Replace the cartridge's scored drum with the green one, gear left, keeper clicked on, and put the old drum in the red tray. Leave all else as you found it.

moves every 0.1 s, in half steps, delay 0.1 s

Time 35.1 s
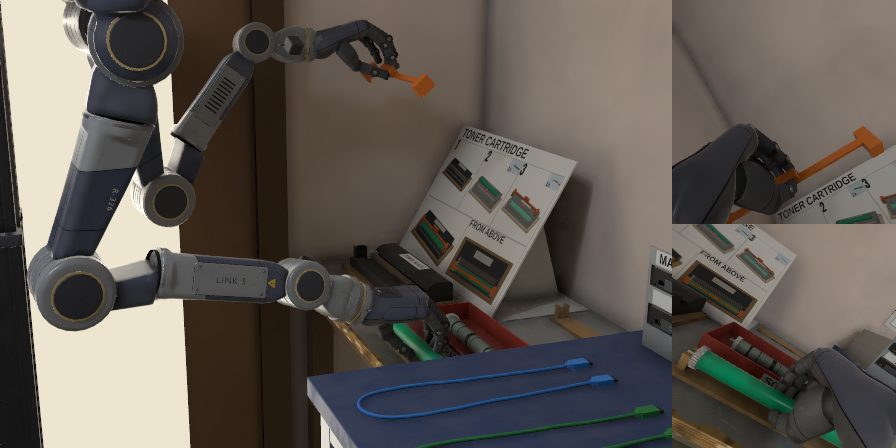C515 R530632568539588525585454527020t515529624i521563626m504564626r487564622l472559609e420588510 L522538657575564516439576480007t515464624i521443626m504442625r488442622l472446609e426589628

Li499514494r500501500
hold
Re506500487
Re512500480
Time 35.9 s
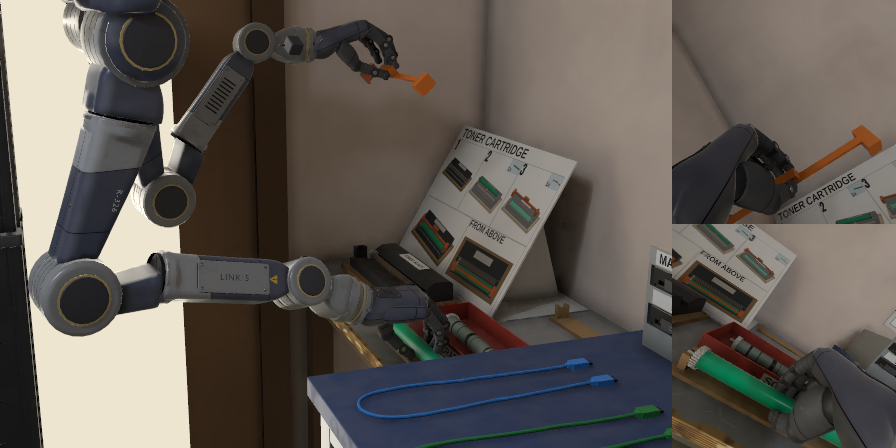C515 R530632568539588525585454527019t515529624i521563626m504564626r487565622l473560609e423588506 L522538657575564516439576480007t515464624i520443626m504442625r488442622l472446609e426589628

R496498497
R496488499
R496474499502500498500e502498488
R496456497503500492500
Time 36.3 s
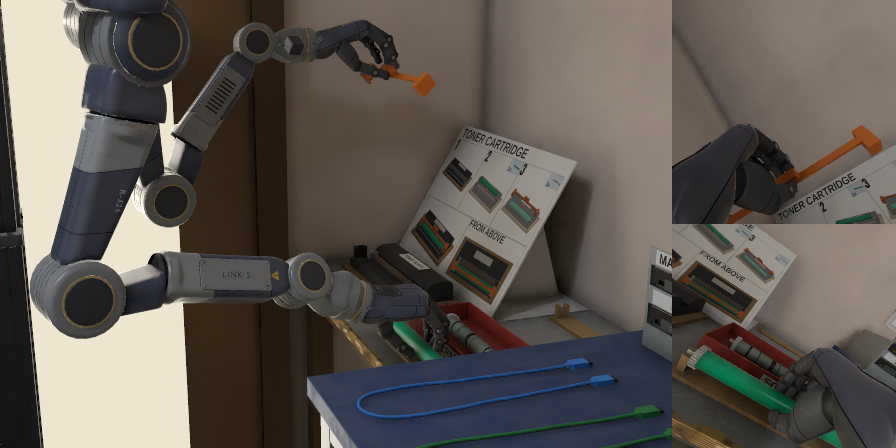C515 R530631568539589525585455527019t515529625i521563626m504563625r487564622l473559609e424588504 L522538657575564516439576480007t515464624i520443626m504442625r488442622l472446609e426589628

R495442503505500485500
R494430519508500477500
R492430543509500475500
R487452569506500481500i500493498m500497499r500499500e501504529
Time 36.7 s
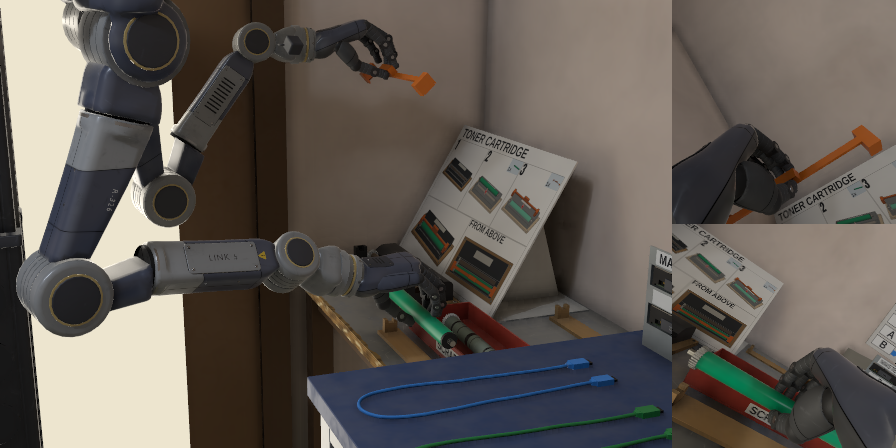C515 R529617571550581529578443525019t516528625i521562626m504563625r487564622l473559609e421587503 L522538657575564516439576480007t515464624i520443626m504442625r488442622l472446609e426589628

R486470587505500485500e526510523 Lt500482493m500503499r500502499
R487480595505500485500
R488486597505500485500
R486490599506498489500
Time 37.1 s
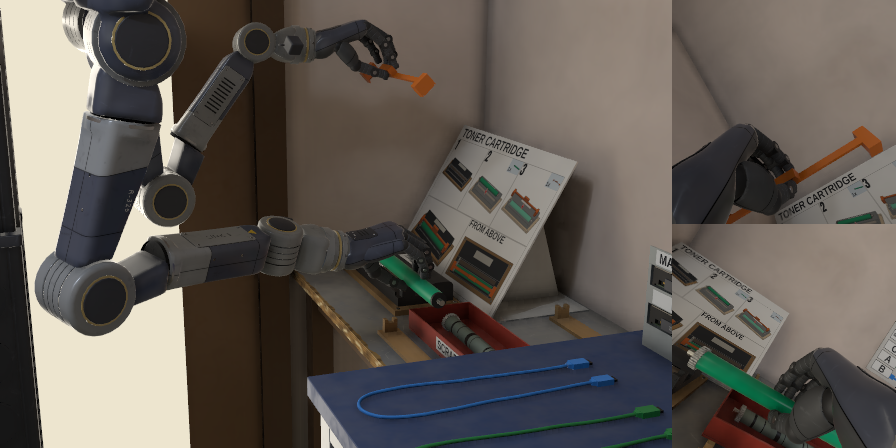C515 R527611591560574532570433523019t516528625i522562626m504563625r487563622l473559609e425589508 L522538657575564516439576480007t515465624i520443626m504442625r487442622l472446609e426589628

R486494597503498496500
R489496594497500514500
R491498594493500529500
R490500598490498533500
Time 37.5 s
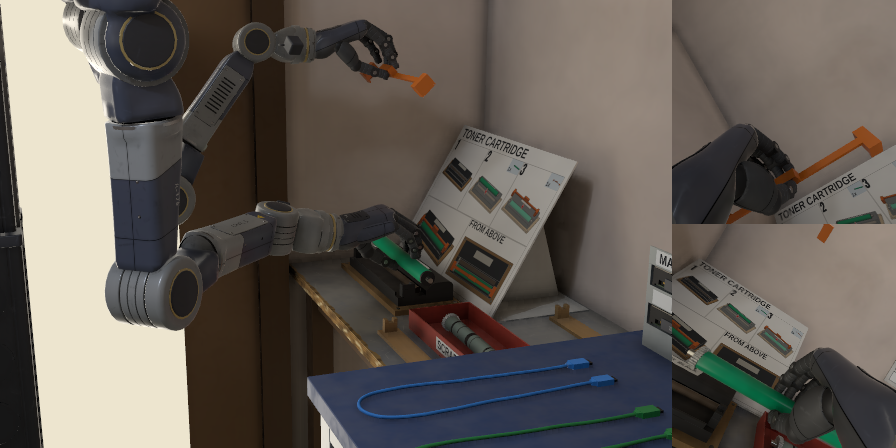C515 R525610613557576532573436523019t516528625i522562626m504563625r487563622l473559609e444592515 L522538657575564516439576480007t515465624i520443626m504442625r487442622l472446609e426589628

R490502600488498532500
R490504600488498534500
R488504601490498535500
R490504600492498533500
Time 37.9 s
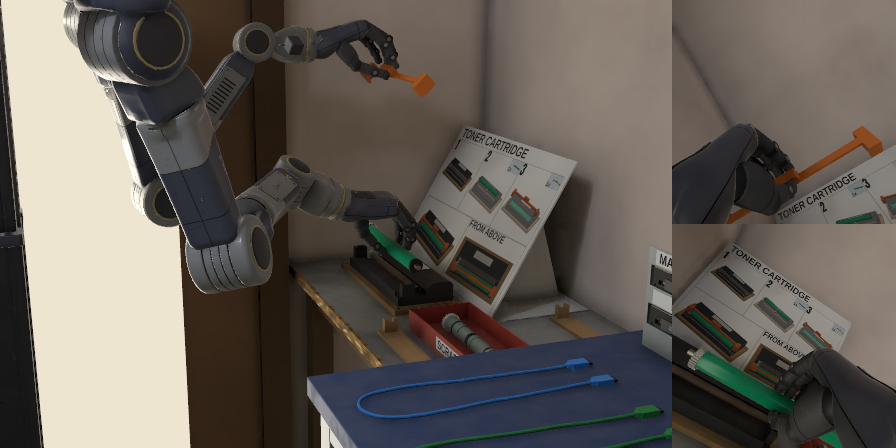C515 R523612635535590525586458528019t516528625i522562626m504563625r487563622l473559609e465586534 L522538657575564516439576480007t515465624i520443626m504442625r487442622l472446609e426589628

R491506592492500531500
R494520568493500527500
R496532542494500521500
R499532516495500515500
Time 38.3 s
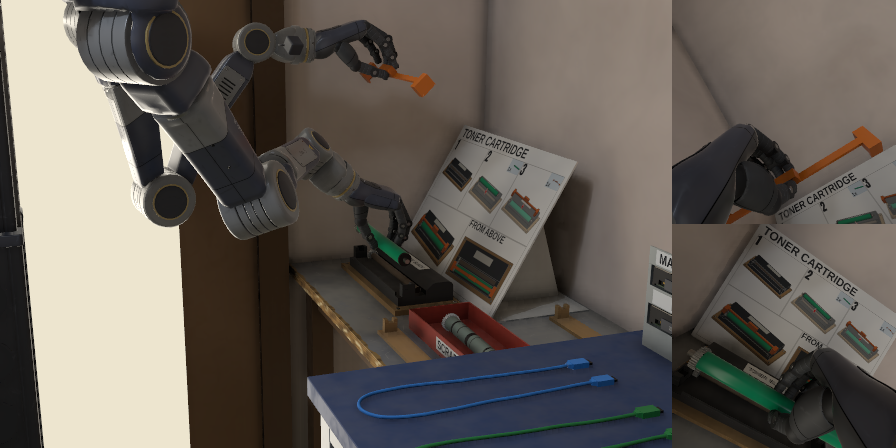C515 R521615652516597519593478530019t516528625i522562626m504563625r487563622l473559609e473574556 L522538657575564516439576479007t515465624i520443626m504442625r487442622l472446609e426589628

R500522502499500508500
R501510496
hold
Rt500511497m500498499r500498499
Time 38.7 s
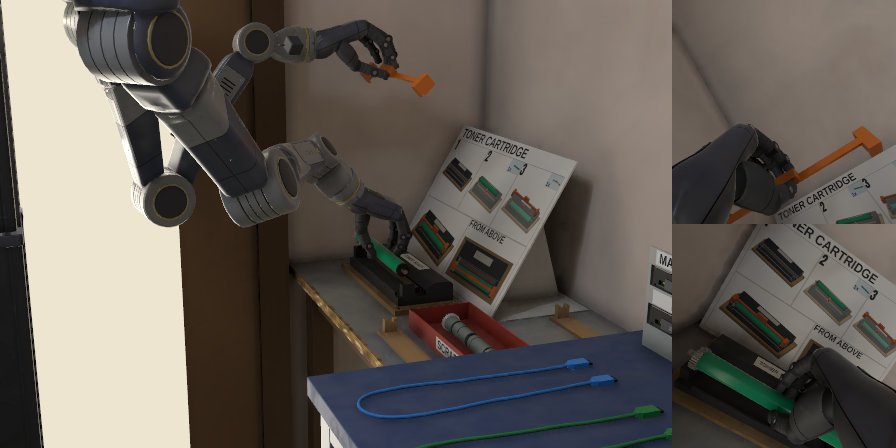C515 R520620655509598517594486530019t516528625i522562626m504563625r487563622l473559609e473570560 L522538657575564516439576480007t515465624i520443626m504442625r487442622l472446609e426589628

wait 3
R499498496
hold
R501498496
hold
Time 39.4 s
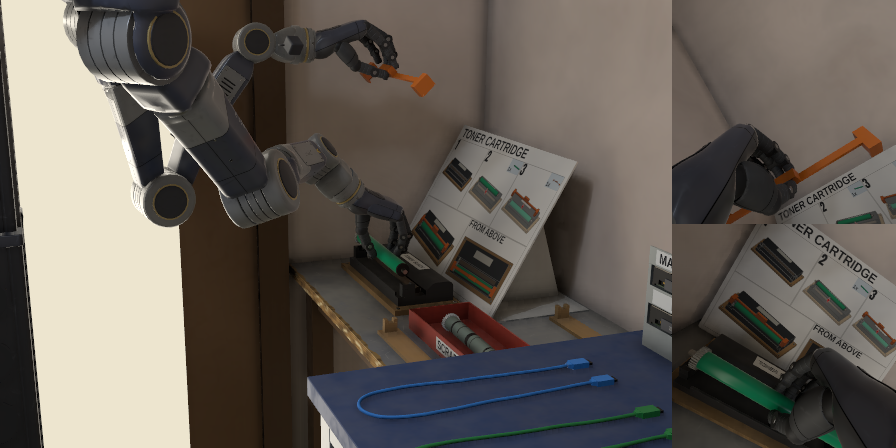C515 R521620654509598517594486530019t516528625i522562626m504563625r487563621l473559609e473570560 L522538657575564516439576480007t515465624i520443626m504442625r487442622l472446609e426589628

hold
R498498498498498500500
R500496498494496499500
R500496498492496499500r501500500
R500500498492498499500
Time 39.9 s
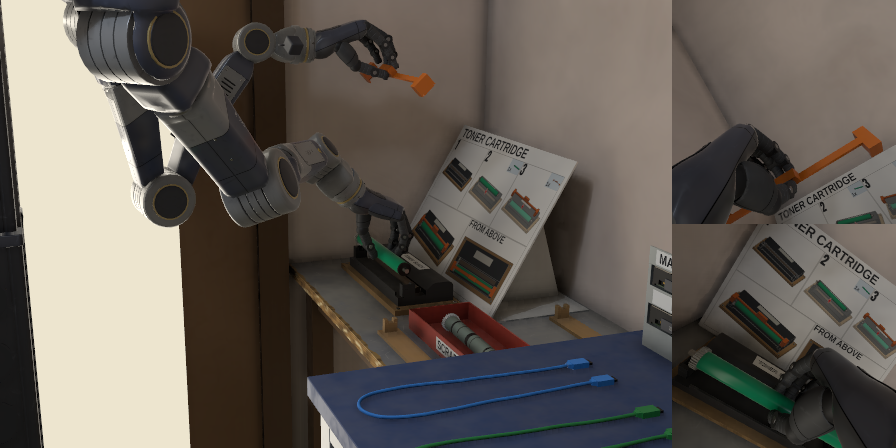C515 R521620654509598515594486532019t516528625i522562626m504563625r487563621l473559609e473570560 L522538657575564516439576480007t515465624i520443626m504442625r487442622l472446609e426589628

R500506498
R500510498
R498512498
R496512497
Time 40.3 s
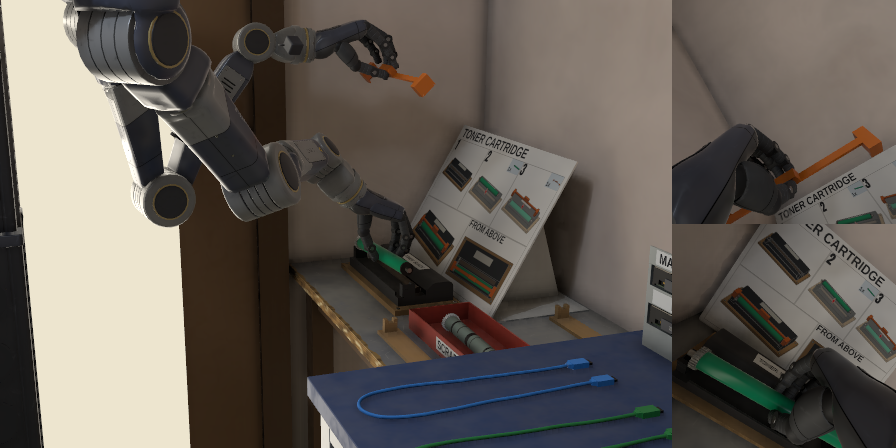C515 R521622654510599512593487533019t515528625i522562626m504563625r488563621l473559609e473568562 L522538657575564516439576480007t515465624i520443626m504442625r487442622l472446609e426589628

R496508501
R497504504
R498504502502500500500
R498506498504500501500
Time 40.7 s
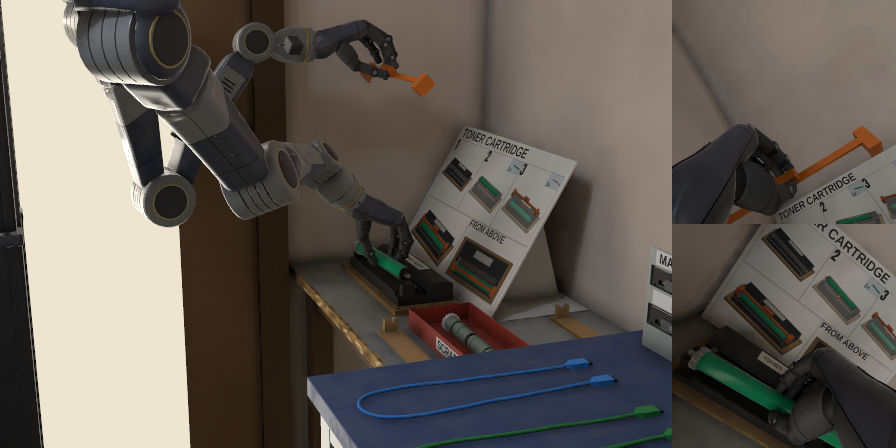C515 R521624655510599512593487533019t515528625i522562626m504563625r488563621l473559609e473568563 L522538657575564516439576480007t515465624i520443626m504442625r487442622l472446609e426589628

R498508498506500501500
R498508498508500501500
R499506496506500501500
R501504496504500501500
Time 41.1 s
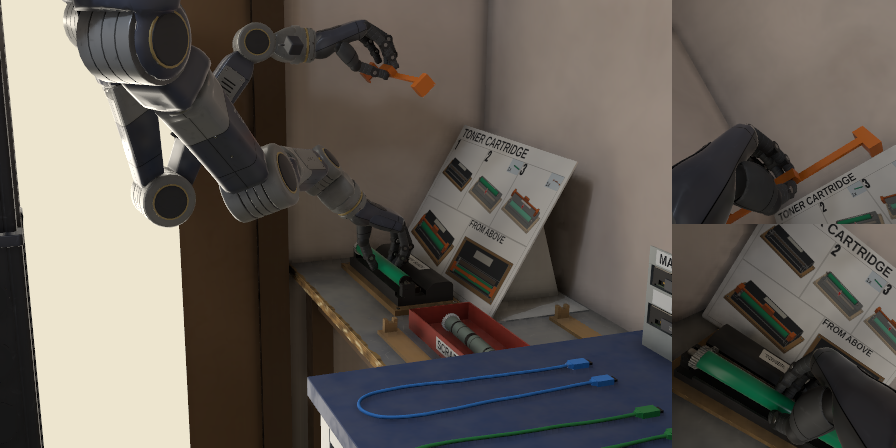C515 R521626655509598515594486533020t515528625i522562626m504563625r488564621l473559609e472569562 L522538657575564516439576480007t515465624i520443626m504442625r487442622l472446609e426589628

hold
Lr500501500
hold
hold
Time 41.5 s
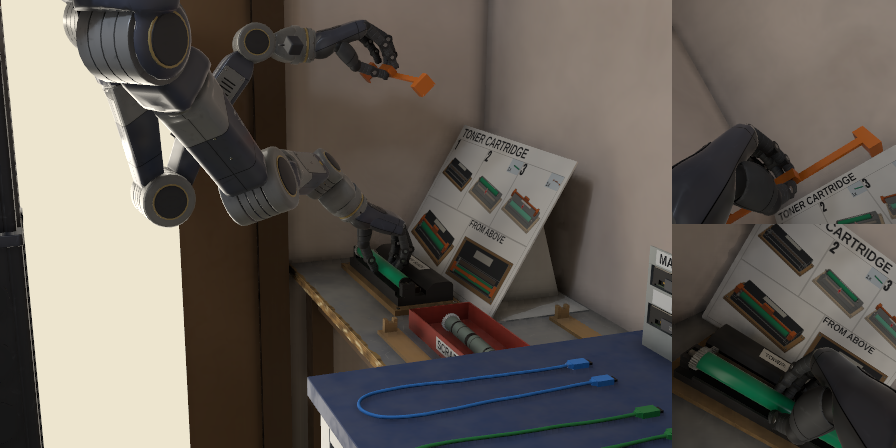C515 R521627655509598517594486532019t515528625i522562626m504563625r488563621l473559609e472570561 L522538657575564516439576480007t515465624i520443626m504442625r487442622l472446609e426589628

Rt501505499i500497499m500499500
Rt500499500i500499500m500499500
Rt500498500i500501500m500502500r500502500l500502500
Rt500497500i500503500m500503500r500503500l500503500
Rt500497500i500504500m500505500r500505500l500505500
R499500496t500495500i500509500m500506500r500506500l500509500
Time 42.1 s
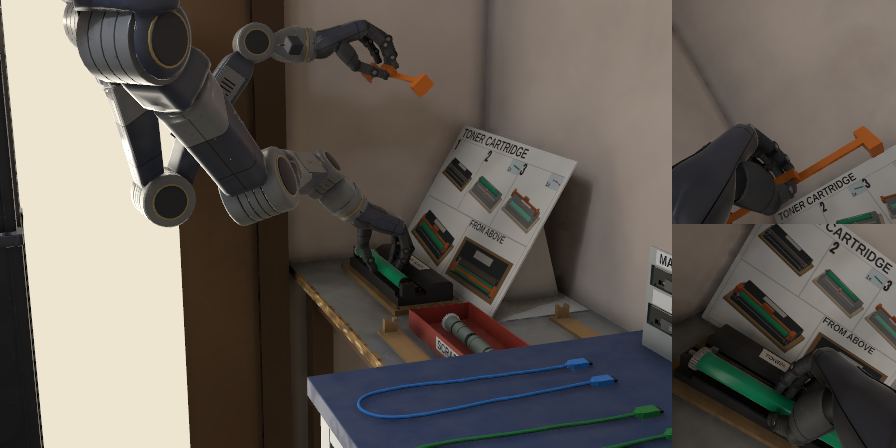C515 R521627655509598517594486532024t515526625i522564626m504565625r488565621l473561609e472570561 L522538657575564516439576480007t514464624i520443626m504442625r487441622l472446609e426589628

Rt500497500i500506500l500510500
Rt500499500i499504499l500509500
Ri499500499
Rl499502500
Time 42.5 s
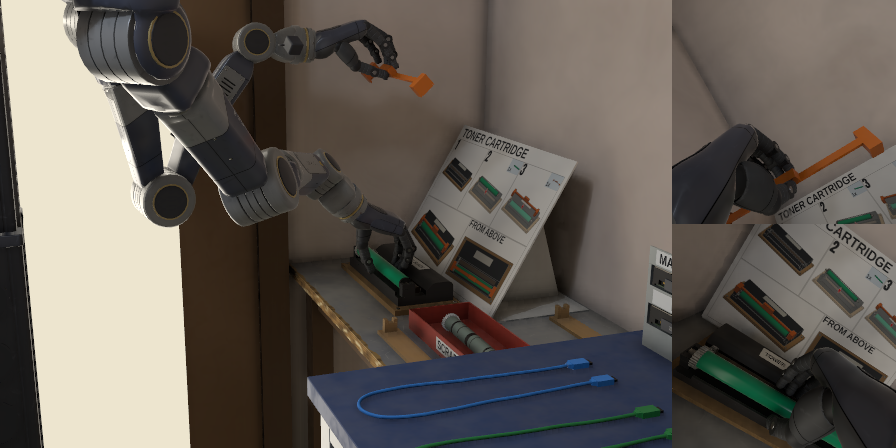C515 R521627655509598517594486532034t515522625i522571626m504570625r488571621l473571609e472570561 L522538657575564516439576480007t514464624i520443626m504442625r487441622l472446609e426589628

hold
hold
R498490498
R498480498503500496500
R497462491503502492500
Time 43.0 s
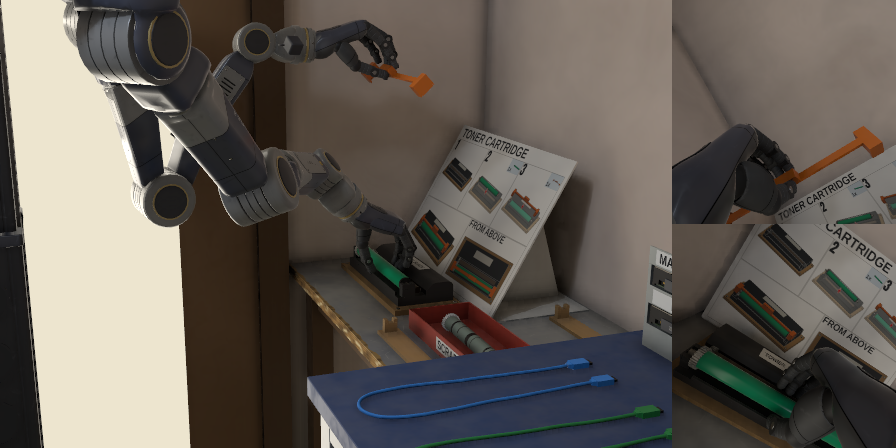C515 R521627655509598517594486532033t515523625i521571625m504571625r488571621l472573609e472570561 L522538657575564516439576480007t514464624i520443626m504442625r487441622l472446609e426589628

R496442479503504486500
R494440454504502478500
R491454425507500471500
R491466405510500469500r499500500 L499504496500500502500
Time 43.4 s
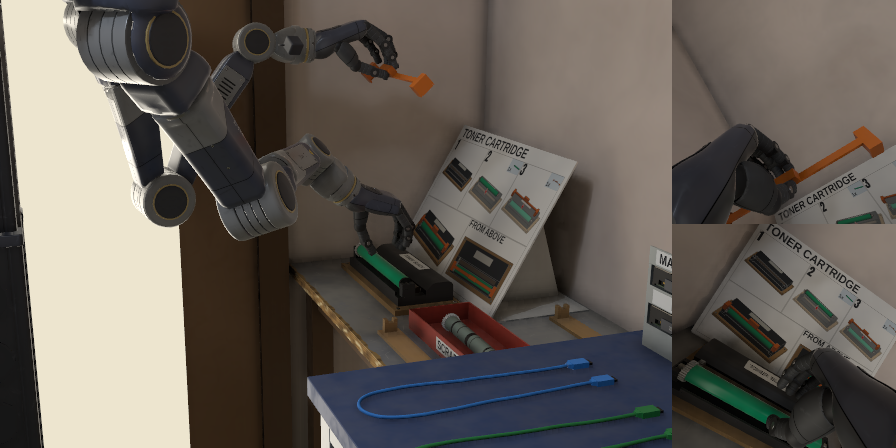C515 R521616650519596519592475531033t515523625i521571625m504571625r488571621l472573609e472575553 L522538657575564516439576480007t514464624i520443626m504442625r487441622l472446609e426589628

R490472397512500470500 L499516496499500506500
R490472397512500468500 L499538496496500511500
R492472397510502469500 L499562496494500521500
R496472398509496471500t500498500i500502500m500502500r500502500l500502500 L499580494491500527500
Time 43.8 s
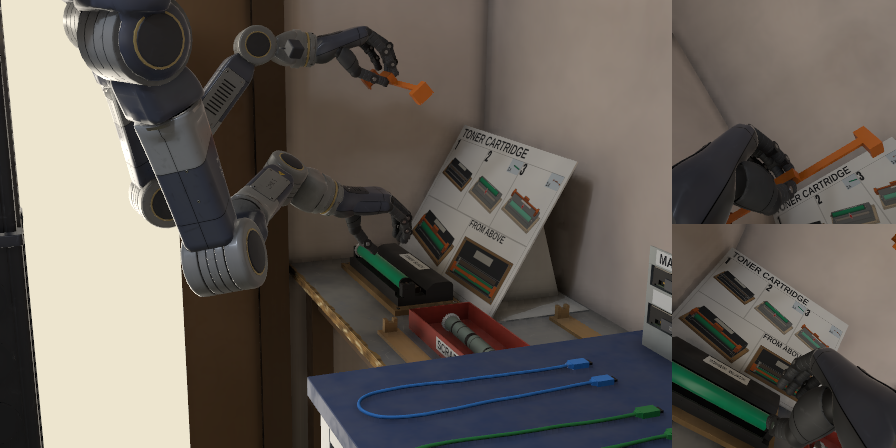C515 R520609632538589526585455528033t515523625i521571625m504571625r487571621l472573609e461588530 L522541657573567515436574479007t514464624i520443626m504442625r487441622l472446609e424589628

R500470398511488475500 L499594494490500531500
R503468397510482477500t500496500i500503500m500504500r500504500l500504500 L501600494490500533500
R505468395510480479500 L501600494490500533500
R503472405508480481500t500497500i500503500m500503500r500504500l500503500 L501596494490500533500
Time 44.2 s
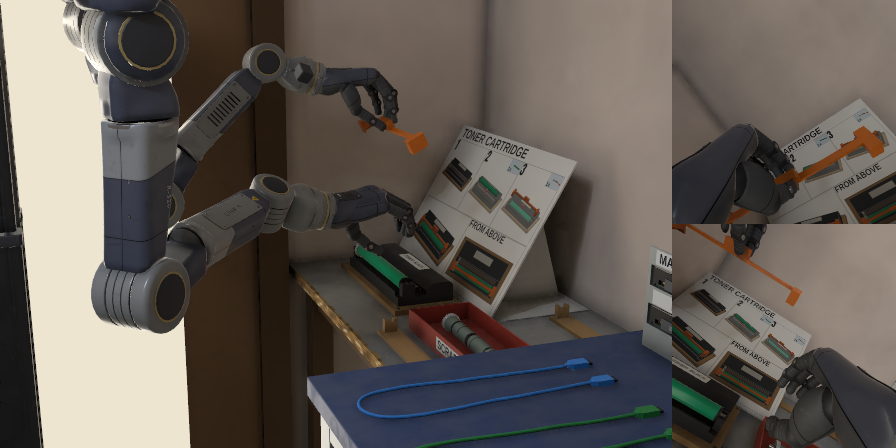C515 R521601607554576537571435529037t515521625i521573625m504573625r487573622l472575609e437591511 L521564656554583509420555474007t514464624i520443626m504442625r487441622l472446609e421590625

R502476421507484483500m500502500l500502500 L501588494491500529500
R504478434506486487500t500498500i500502500m500502500l500502500 L501582496491500527500
R505482450504490491500 L501588496491500529500
R504486466503494492500i500501500 L501594496490500531500
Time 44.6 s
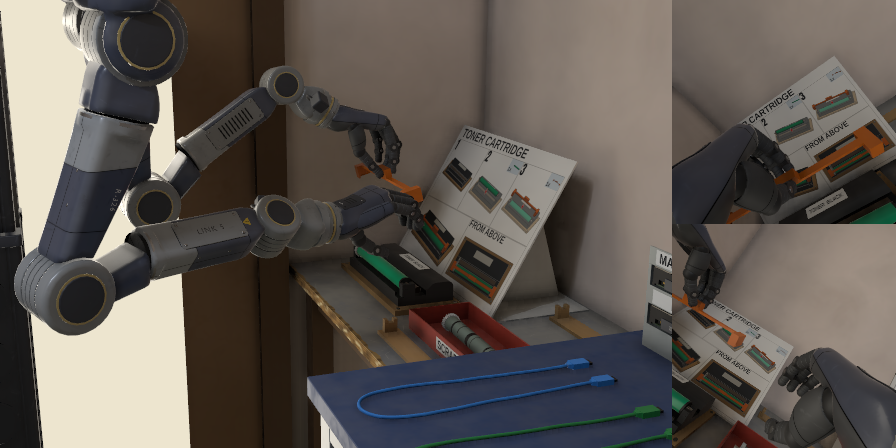C515 R521595589557567548558426534043t515518625i521576625m504576625r487577622l472579609e421587503 L521585655534594502410533471007t514464624i520443626m504442625r487441622l472446609e421590625

R504492480 L501586496493500525500
L498574498495500517500
L498564498
L498558500500500502500
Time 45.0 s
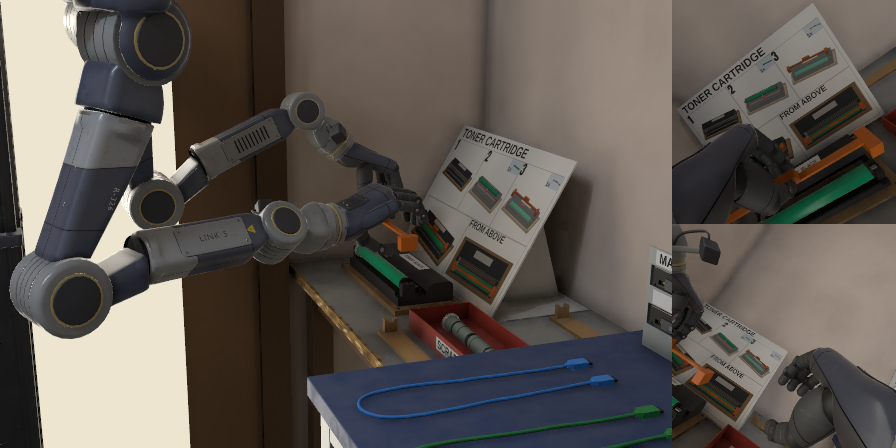C515 R522593585557564551555424534045t515517625i521577625m504577625r487577622l472579609e421586498 L521605654515599496406513469007t514464624i520443626m504442625r487441622l472446609e422590625

L498544500
L496530497
L498514498
L498504500
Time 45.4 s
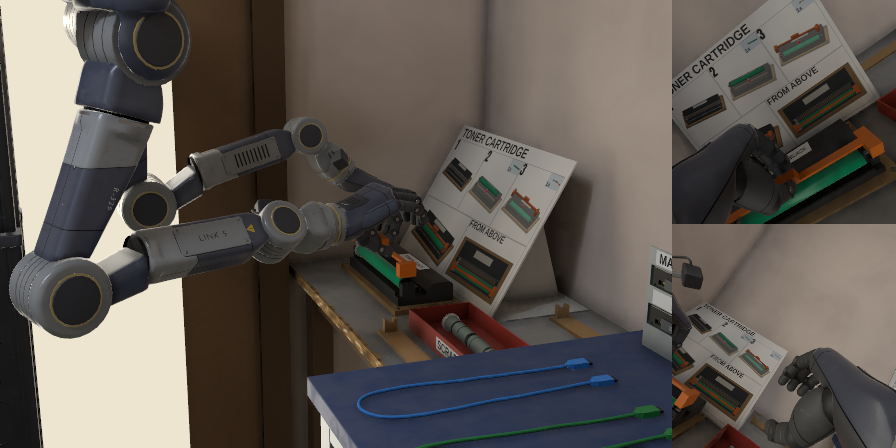C515 R522593585557564551555424534045t515517625i521577625m504577625r487577622l472579609e421586498 L521614654514599496406512469007t514464624i520443626m504442625r487441622l472446609e419591623

hold
L498498500
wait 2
R496500499
hold
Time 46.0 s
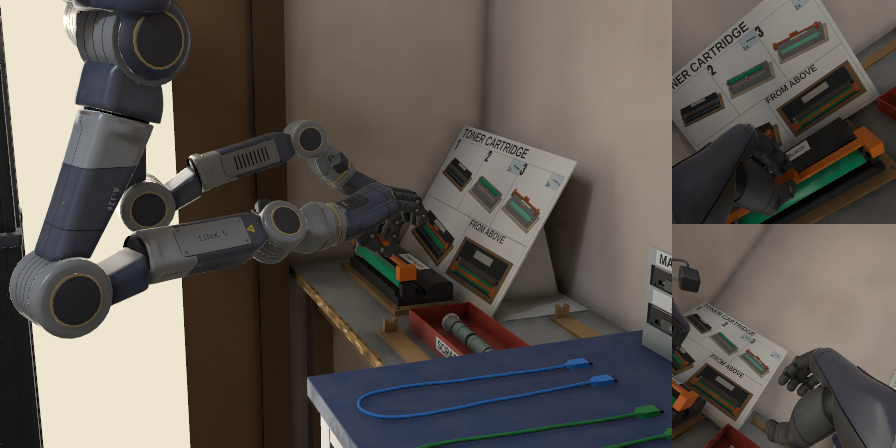C515 R522594585557564551555424534045t515517625i521577625m504577625r487577622l472579609e421586498 L521616654514599496406512469007t514464624i520443626m504442625r487441622l472446609e419591623

hold
hold
L500502502
L502506502502498500500
L502508502t502481493r500503499
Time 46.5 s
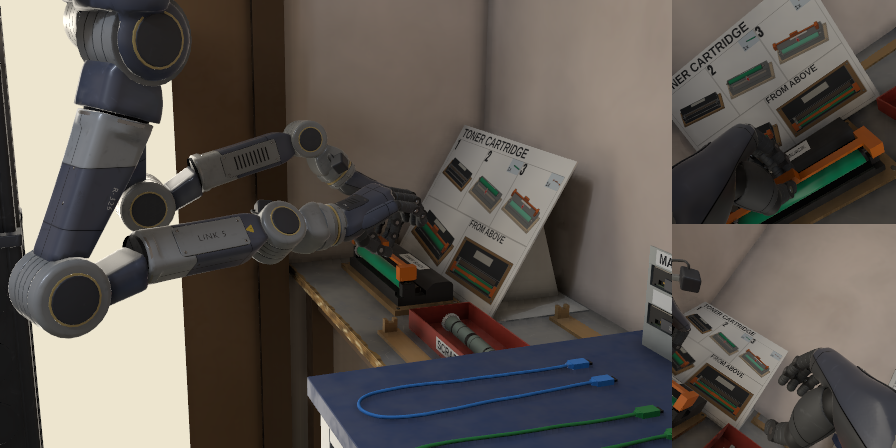C515 R522594585557564551555424534045t515517625i521577625m504577625r487577622l472579609e421586498 L521616654514599496406512469007t514464624i520443626m504442625r487441622l472446609e419591623

L500510500
L496512499
L496514499
L498512500
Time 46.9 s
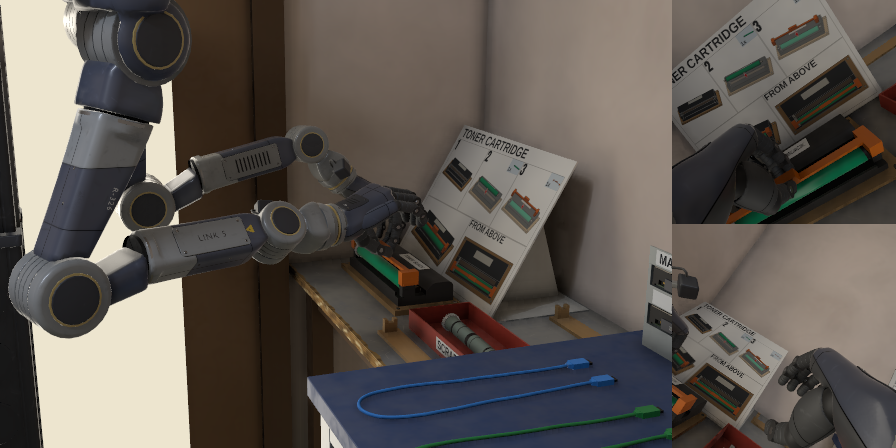C515 R522594585557564551555424534045t515517625i521577625m504577625r487577622l472579609e421586498 L521619654514599497406512469007t514464624i520443626m504442625r487442622l472446609e418591623

L498512500
hold
R500500502
L498504500
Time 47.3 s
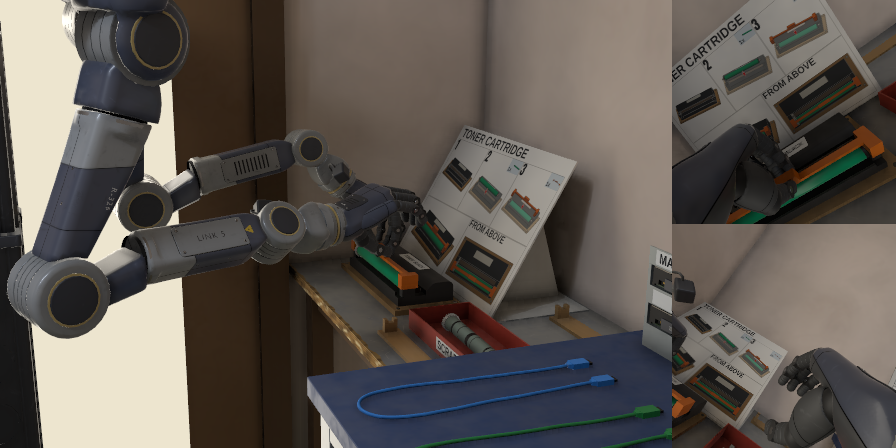C515 R522594585558564551555424534045t515517625i521577625m504577625r487577622l472579609e421586498 L521620654515599497406513469007t515464624i520443626m504442625r487442622l472446609e418591623

L498498500
L498494500500500502500
hold
L498494500
